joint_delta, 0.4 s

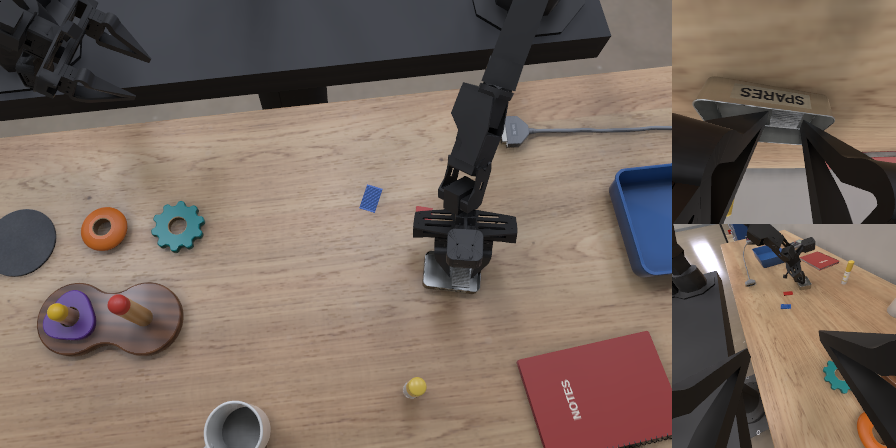R joints 32 -22 134 64 35 89, 305 -193 240, 29 79 -54, 96 -26 13, 66. L joints 28 35 92 -35 26 40, 579 255 19, 55 -1 -83, 22 96 14, 32. Camera 788 55 894, -34 1 -94, 11 99 -3

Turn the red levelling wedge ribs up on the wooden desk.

L516426536561533463506
